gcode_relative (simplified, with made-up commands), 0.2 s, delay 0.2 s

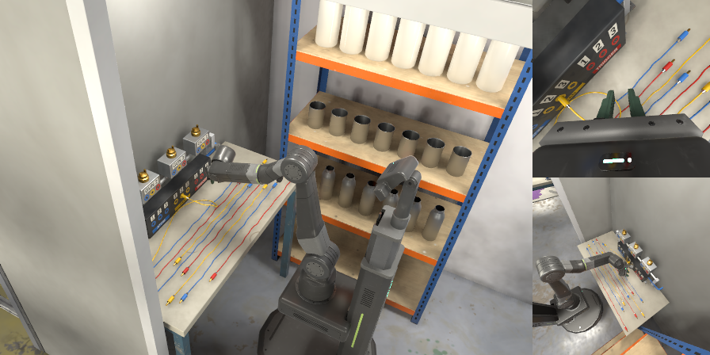R 604 -111 912, 36 -27 -90, -65 -76 -3, 24. Base. Camera -249 1150 2256, 33 -68 -66, -88 -47 4

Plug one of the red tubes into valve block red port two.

G91 G1 X-4.6 Y-22.6 Z-3.3 A0.5 B0.8 C-7.8 S24.0
